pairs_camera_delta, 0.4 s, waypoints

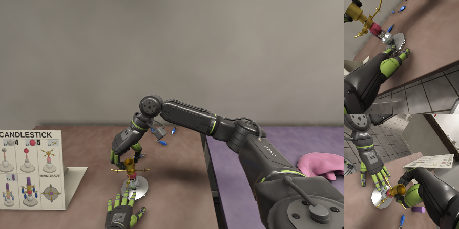R -148 166 566, 0 81 59, -89 27 -38, 28, tips 15 26 124, 23 69 125, 6 68 125, -10 42 56, -22 41 51. L -152 385 559, -8 79 61, 12 62 -78, 50, tips 69 -88 87, 34 -147 92, 5 -159 95, -23 -148 93, -49 -123 83. Base. Camera 625, 0 -82 -58

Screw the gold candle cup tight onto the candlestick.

R: position x=+0 y=+0 z=+0 rotation rx=-0.4 ry=+36.4 rz=+26.2 grip=-15 thumb thumb_x=+2 thumb_y=+18 thumb_z=-5 index index_x=-1 index_y=-9 index_z=-3 middle middle_x=+0 middle_y=-8 middle_z=-3 ring ring_x=+0 ring_y=+1 ring_z=-1 little little_x=+1 little_y=-1 little_z=+1 | L: position x=-1 y=+8 z=+1 rotation rx=-3.1 ry=-0.2 rz=+0.1 grip=-4 thumb thumb_x=+0 thumb_y=+0 thumb_z=+0 index index_x=+2 index_y=+0 index_z=-1 middle middle_x=+1 middle_y=+5 middle_z=+6 ring ring_x=+0 ring_y=+0 ring_z=+0 little little_x=+0 little_y=+0 little_z=-1 | base forward=+1 left=+0 turn_left=+0.0
